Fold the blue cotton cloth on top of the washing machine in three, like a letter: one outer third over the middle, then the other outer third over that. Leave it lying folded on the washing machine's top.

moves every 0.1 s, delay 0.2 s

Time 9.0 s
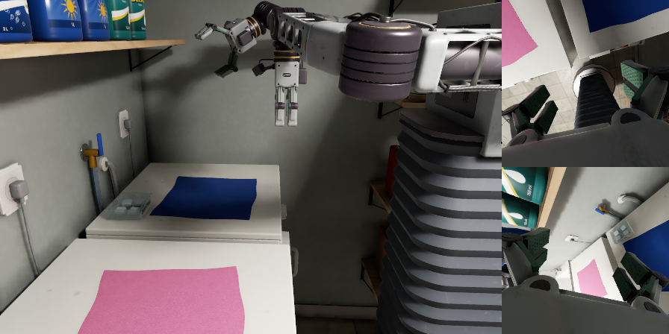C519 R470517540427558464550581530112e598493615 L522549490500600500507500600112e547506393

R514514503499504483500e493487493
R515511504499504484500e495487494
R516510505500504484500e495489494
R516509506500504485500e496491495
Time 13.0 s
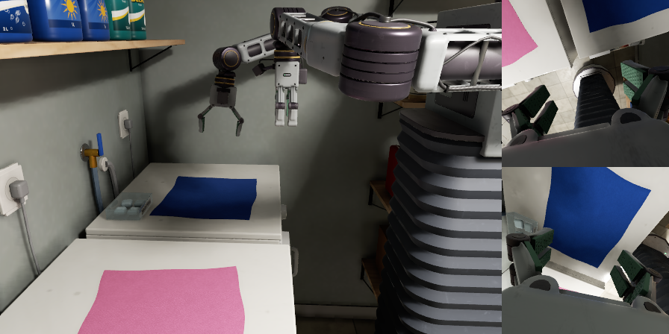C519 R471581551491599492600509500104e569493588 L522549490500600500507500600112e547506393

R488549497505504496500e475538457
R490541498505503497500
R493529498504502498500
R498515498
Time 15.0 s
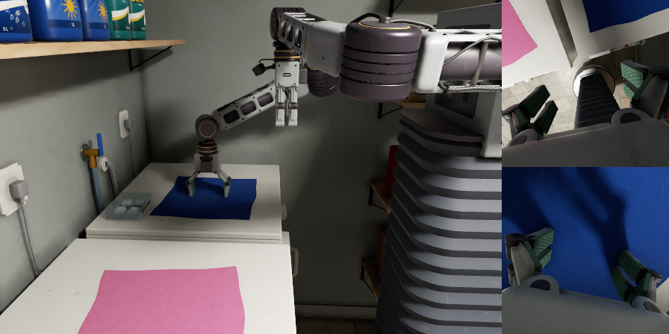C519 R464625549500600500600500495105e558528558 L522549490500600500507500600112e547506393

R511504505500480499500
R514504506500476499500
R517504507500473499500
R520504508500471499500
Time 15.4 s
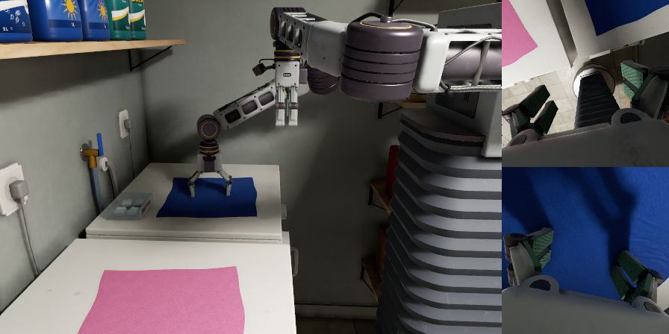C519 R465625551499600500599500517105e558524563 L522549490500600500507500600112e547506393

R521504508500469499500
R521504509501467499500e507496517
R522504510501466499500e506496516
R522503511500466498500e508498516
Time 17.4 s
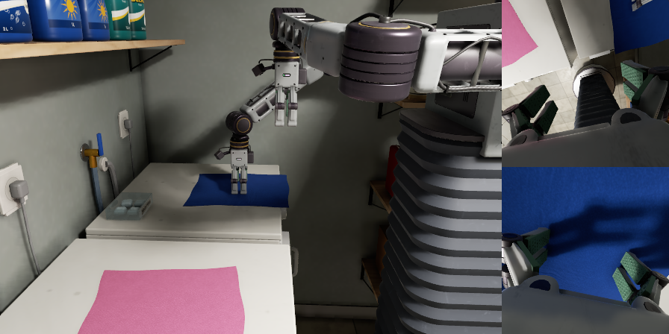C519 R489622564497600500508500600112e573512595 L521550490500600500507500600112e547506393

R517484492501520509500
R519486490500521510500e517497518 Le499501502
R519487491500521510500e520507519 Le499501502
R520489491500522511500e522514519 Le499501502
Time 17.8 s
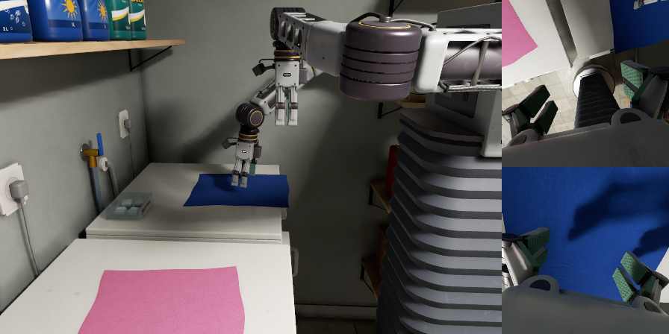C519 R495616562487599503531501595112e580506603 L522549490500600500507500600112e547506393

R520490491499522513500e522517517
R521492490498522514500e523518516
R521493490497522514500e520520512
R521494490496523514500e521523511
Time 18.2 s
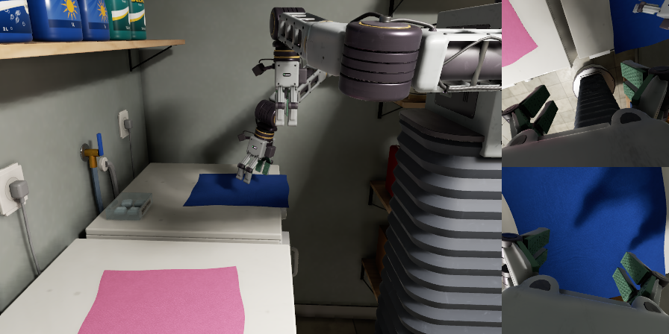C519 R503612558471595509558510581112e591512611 L522549490500600500507500600112e547506393

R520496490495522516500e520523509
R521497489494522517500e516519506
R521498489494522517500
R522499489493522517500
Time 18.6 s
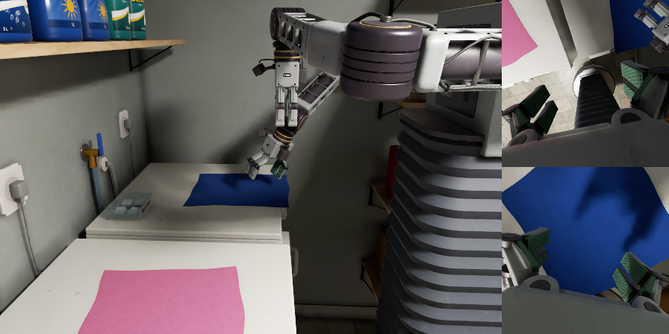C519 R512611553453587515578533554112e600521616 L522550490500600500507500600112e547506393

R522500489491521519500
R523500490490520521500
R523501492490519521500
R521504495489517520500
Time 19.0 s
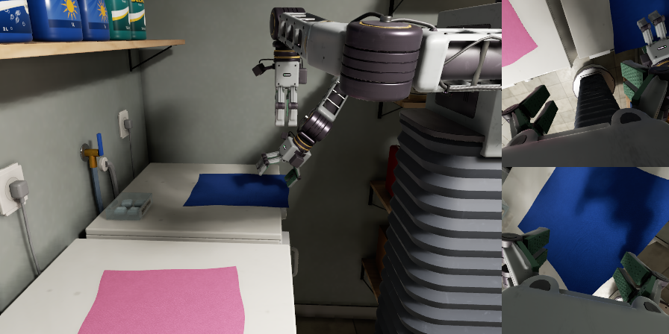C519 R521611549437574522577559523112e605527616 L522549490500600500507500600112e547506393

R518508497489513518500
R513511498492508514500
R507512499496504510500
R502512499499502505500
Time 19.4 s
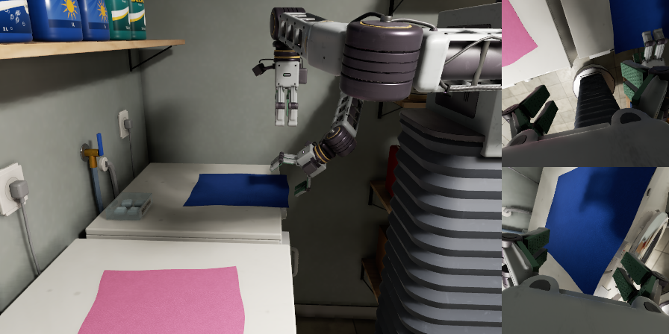C519 R529614547424560525562579499112e608534616 L522549490500600500507500600112e547506393

R500512499500501502500
R498510500500500501500
R499506500
R500502499
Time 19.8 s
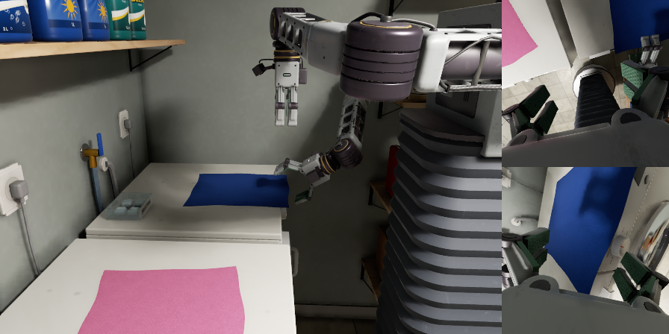C519 R528620547422556526558582497112e607538614 L522550490500600500507500600112e547506393

hold
hold
hold
R500498499500500500460
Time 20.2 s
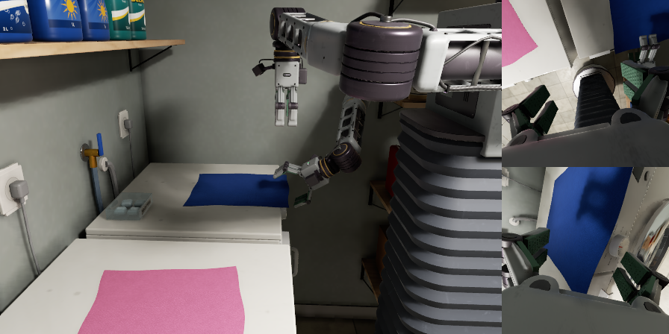C519 R528621547421556526558582497112e607538614 L522549490500600500507500600112e547506393

R500498499500500500460
R501498499500500500460
R501498499500500500460
R501498499501500500460
R501498499501500500460
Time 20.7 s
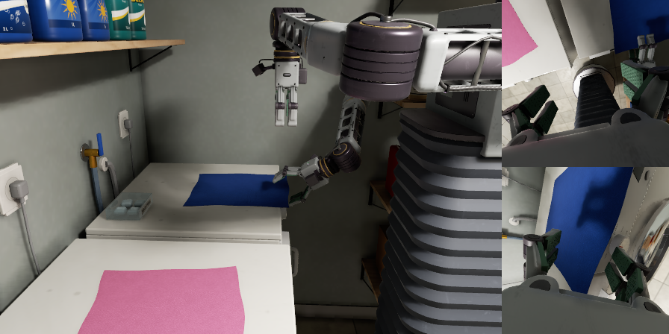C519 R528620547422556526558582497066e607538614 L522550490500600500507500600112e547506393

R501498499500500500460
R501499500500500501470
hold
R501499499500500500500
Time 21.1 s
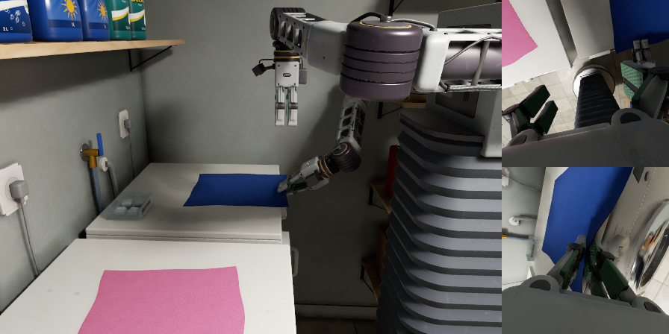C519 R528621548421556526557582497002e607538614 L522550490500600500507500600112e547506393

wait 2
R501498499
hold
R500497499500500497500
R497494500500500488500e499494502
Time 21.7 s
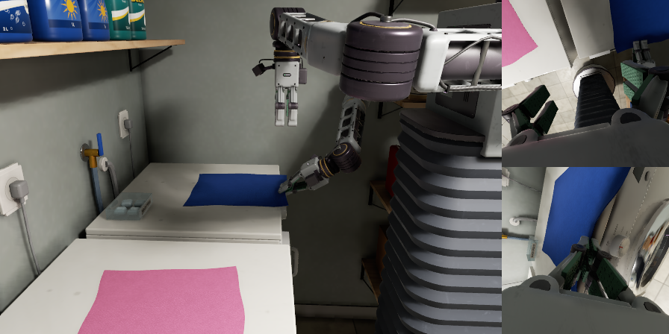C519 R528620548421556526557582497002e607538614 L522550490500600500507500600112e547506393

R495492500499500480500e499493502
R494490499498500477500e495491501
R494490499498500477500
R493489499499500477500
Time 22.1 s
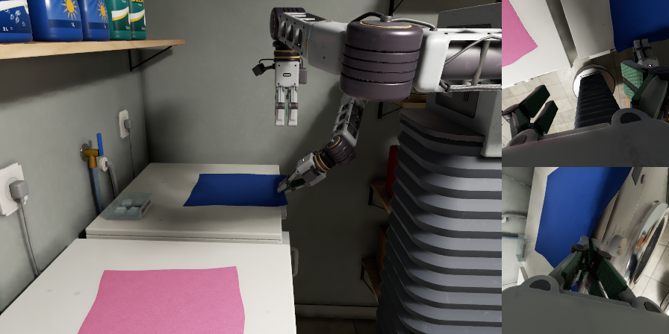C519 R526619548434570525572569496002e607535615 L522549490500600500507500600112e547506393

R491488499500501477500
R489486499501501476500
R487484499501500476500
R483481499502500474500
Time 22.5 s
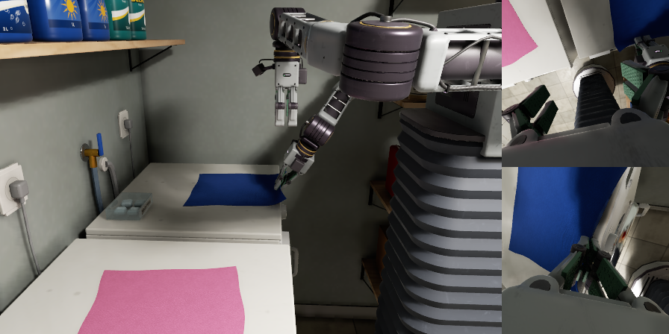C519 R523614548460588525590542495002e599532612 L522550490500600500507500600112e547506393

R479476499505500474500
R477470498508500478500
R477469497510499483500
R473475498508499487500
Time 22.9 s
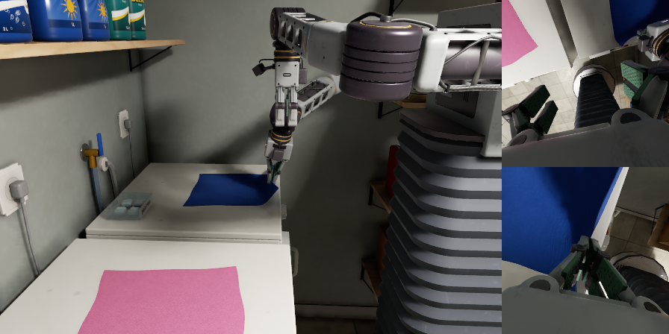C519 R513605548497595531600504497002e584529602 L522550490500600500507500600112e547506393

R468485500505499490500e469493466
R465495503501499492500
R464501503499499494500
R465505503497500496500
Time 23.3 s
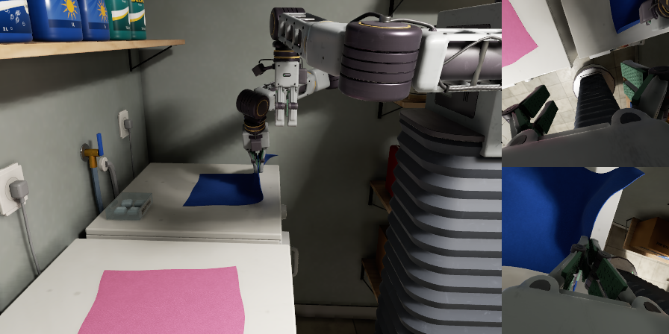C519 R502598548511592538599489498002e571527589 L522549490500600500507500600112e547506393

R468508503497500496500
R472513503497500496500
R479519502497500497500
R486523503496501498500
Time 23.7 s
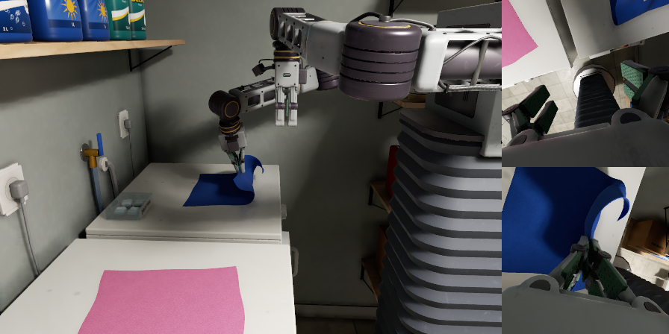C519 R487601550519592534598480499002e564528575 L522550490500600500507500600112e547506393

R491525502495502499500
R493524500494503499500
R495521498494503500500
R497517498494503500500
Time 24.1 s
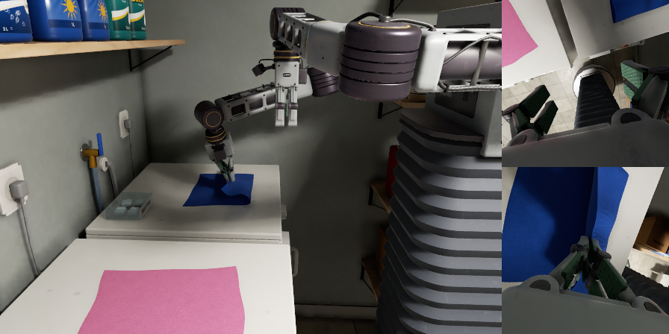C519 R480611550524593527597476498002e561532564 L522550490500600500507500600112e547506393

R499509498496502501500
hold
hold
hold
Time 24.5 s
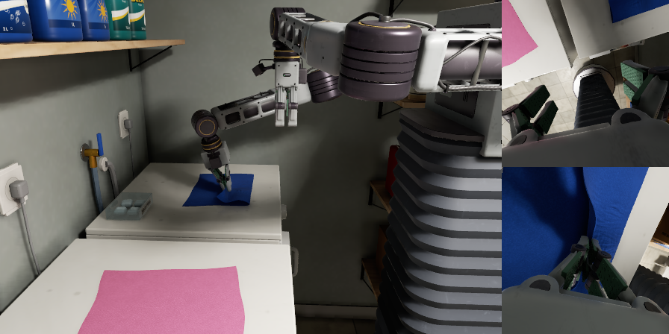C519 R478617550525595520597476496002e560534560 L522549490500600500507500600112e547506393

hold
R501496500500501500540
R499492500500501500540
R497487500501500501540
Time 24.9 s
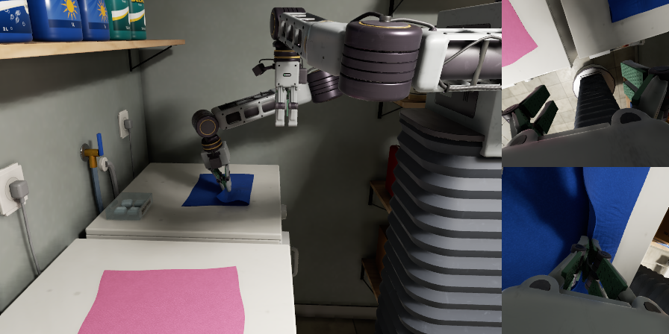C519 R478617550525595519597476496007e560534560 L522550490500600500507500600112e547506393

R496484499500498502540
R493480500498493502540
R491478501495486502540
R490478501492477502531
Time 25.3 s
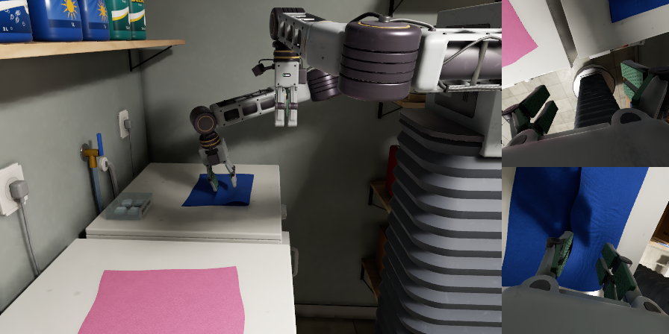C519 R475611550522595520597477500074e559532560 L522550490500600500507500600112e547506393

R493482502490470502500
R501489505489465502500
R509497508489462502500
R517501512490460501500e518503537
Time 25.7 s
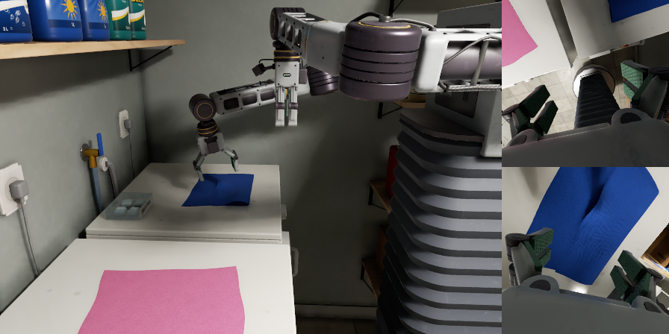C519 R472605551514598515592481535104e562530569 L522550490500600500507500600112e547506393

R522502515491458501500e522501539
R525503518492456502500e523500539
R526503518492456502500
R523503516494462502500
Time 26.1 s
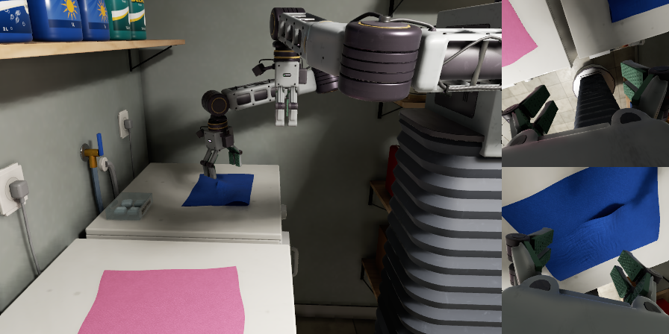C519 R478606556506600507556491582104e572530588 L522550490500600500507500600112e547506393

R519502513496470502500
R511500507498482502500
R505499502499493501500
hold
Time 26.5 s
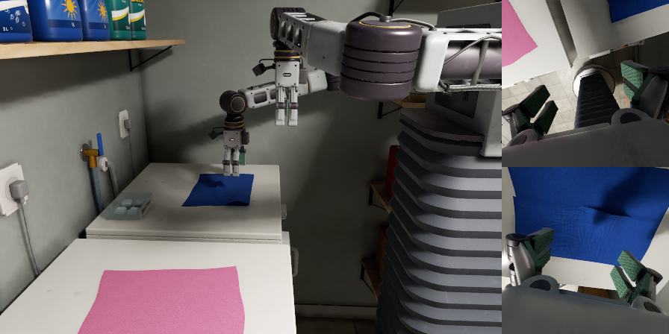C519 R487608563500600501507499600104e581530599 L522549490500600500507500600112e547506393

hold
hold
Re494495496
Re493489497
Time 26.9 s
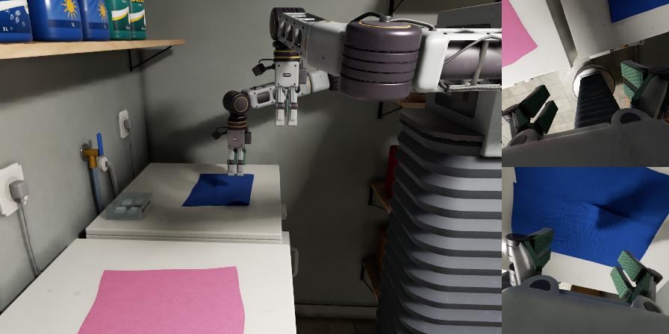C519 R487608563500600500506500600104e581530599 L522550490500600500507500600112e547506393

R501498499500500500500e492486497
Re491487496
Re492486496
R501497498e491486495
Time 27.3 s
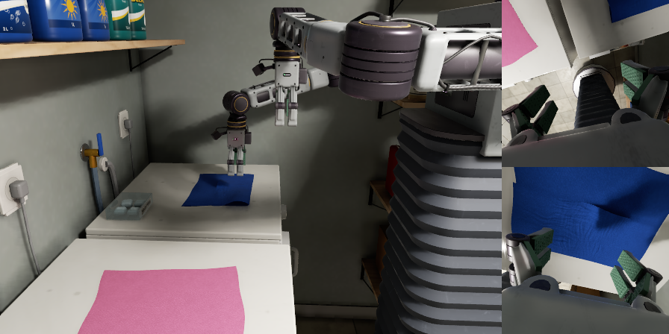C519 R487608563500600501506499600104e579524599 L522550490500600500507500600112e547506393

Re492486495
Re491487494
Re492487494
R501498499e491486493
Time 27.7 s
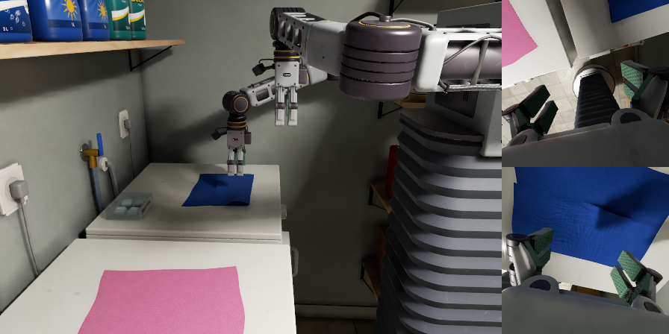C519 R487608563500600501506499600104e577518599 L522549490500600500507500600112e547506393

Re492487493
Re491487492
R501498498e492488492
Re491490491
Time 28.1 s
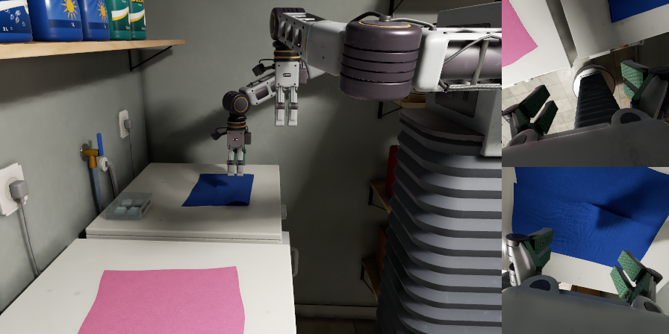C519 R487608563500600501506499600104e575511598 L522550490500600500507500600112e547506393

hold
hold
hold
R498510498
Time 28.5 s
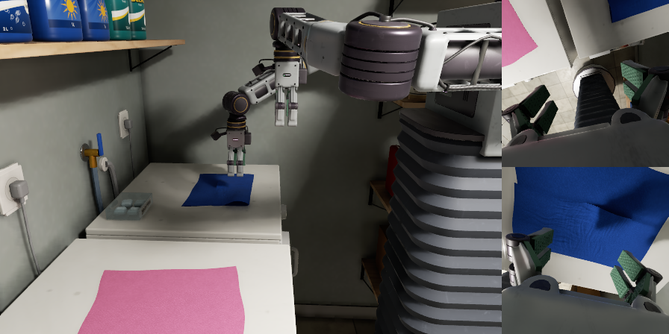C519 R487608563500600501506499600104e574508596 L522550490500600500507500600112e547506393

R493522497
R491530497e484519478
R491529497500500500500
R495523498
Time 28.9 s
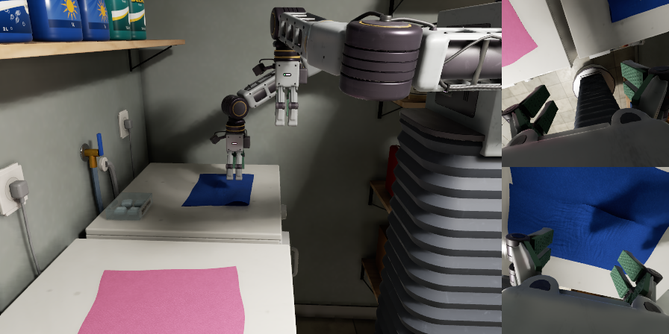C519 R485614563500600501506499600104e571513592 L522549490500600500507500600112e547506393

R499516498
R501510499
R502508500500501500500
R502504500500506500500
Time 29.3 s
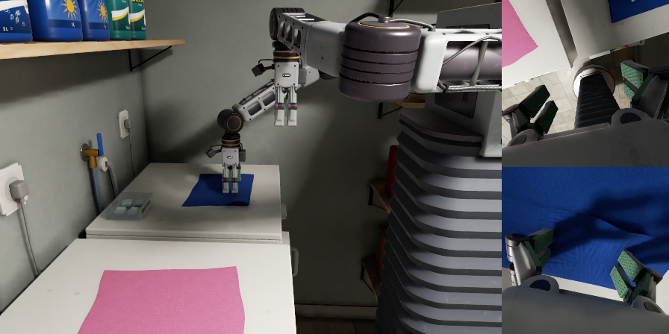C519 R482624562500600500506500600105e569518588 L522550490500600500507500600112e547506393

R503504500500513500500
R503503500501518500500
R503503500501521499500
R503503500500523499500e497502494
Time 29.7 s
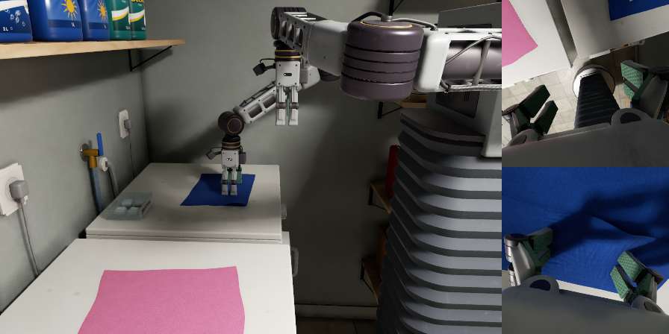C519 R482625562500600500518500598106e569518588 L522549490500600500507500600112e547506393

R504503500500526500500
R505503500501528500500
R505503500501530499500
R505503501500532499500e497502495
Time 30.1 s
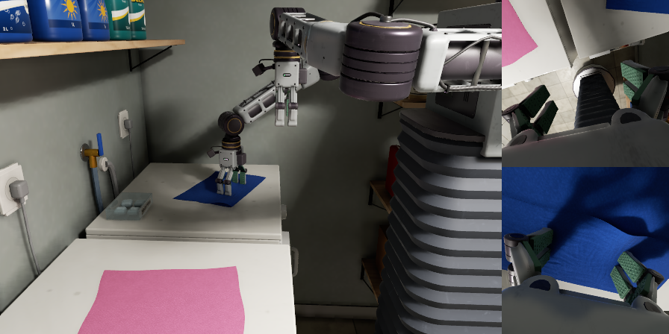C519 R483625562499600500549500587105e569517588 L522550490500600500507500600112e547506393

R506503501500534499500e498499496
R507503501501536499500
R508503500501537499500
R508503501500538499500
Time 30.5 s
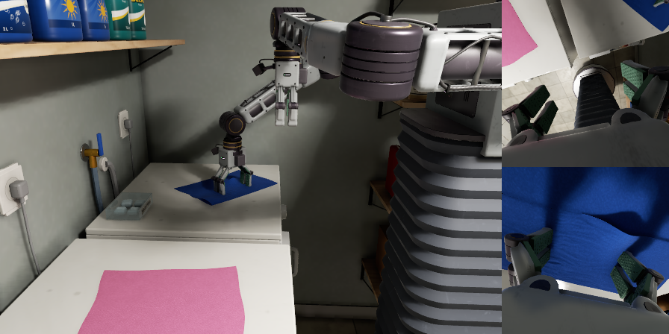C519 R484625562499600500582500557105e569516588 L522549490500600500507500600112e547506393

R508503501500539499500e499501498
R509503500500539499500e497500497
R510503499501539499500e499499498
R511503500500539499500e501501501
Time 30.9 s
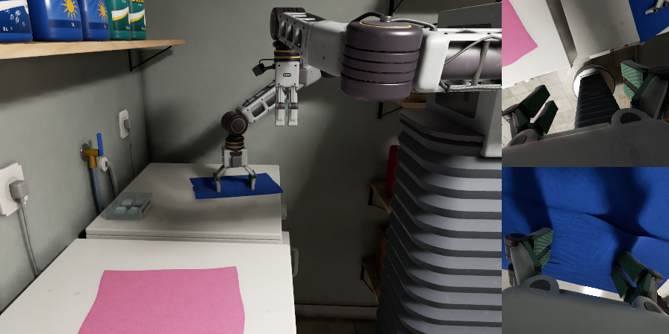C519 R486625562499600500600501499105e569514590 L522549490500600500507500600112e547506393

R511503500500539499500e503506503
R511503501500539499500
R512503500500537499500
R512503500500536499500
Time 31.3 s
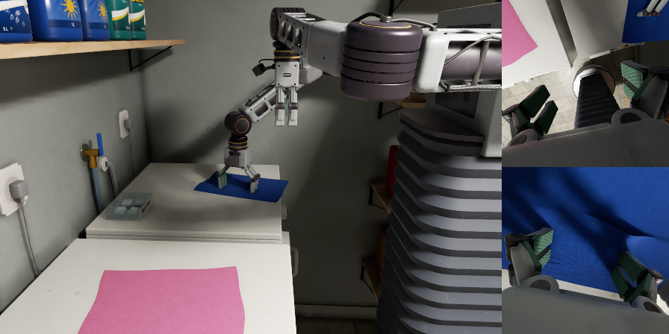C519 R488625562499600501588501453105e571514592 L522550490500600500507500600112e547506393

R512503500500535499500
R512503500500533499500e501500501
R512503499500532499500e500500500
R511503499500530499500
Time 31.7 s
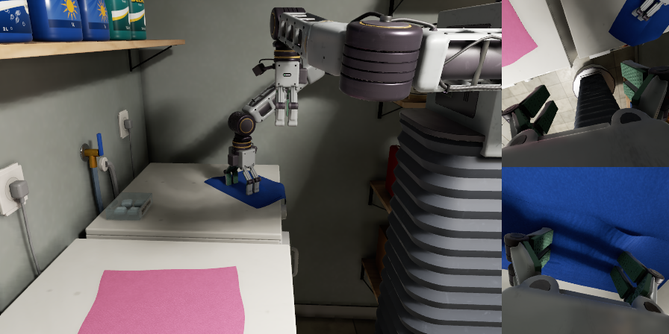C519 R492625562499600501554501416105e573513594 L522549490500600500507500600112e547506393

R511503500499527499500e504508504
R510503501499525500500e506509506
R510503500500523500500
R510503499500520499500
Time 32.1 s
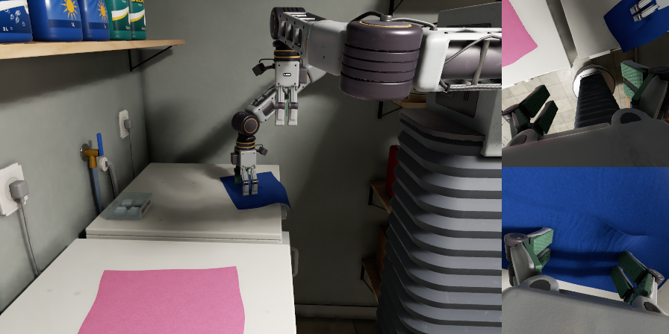C519 R495625562499600501517501401105e575513597 L522550490500600500507500600112e547506393

R508503499500517499500
R506503499500510499500
hold
hold
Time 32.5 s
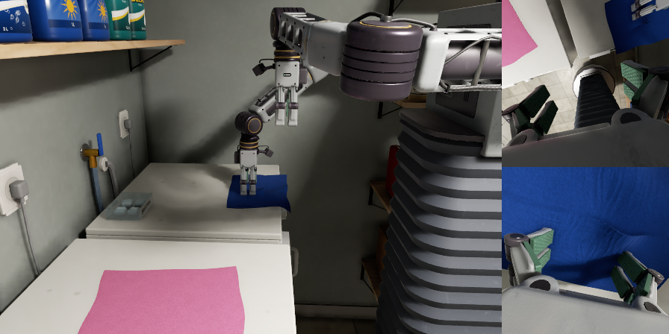C519 R497625562500600501491501400105e576513598 L522549490500600500507500600112e547506393

hold
hold
R503503500500501500500
hold
hold
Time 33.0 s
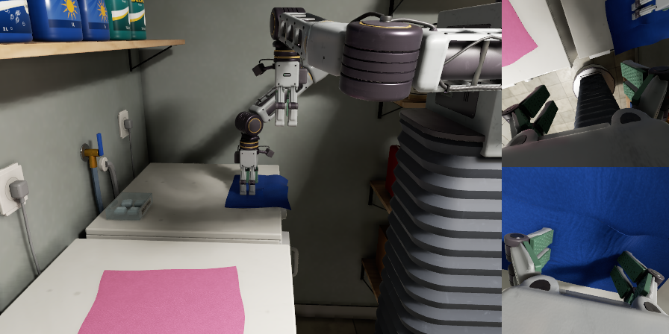C519 R498625562500600501490501400105e576513598 L522549490500600500507500600112e547506393

hold
hold
R505497499500497500506
R506491499500493501500
R506485499500489504500
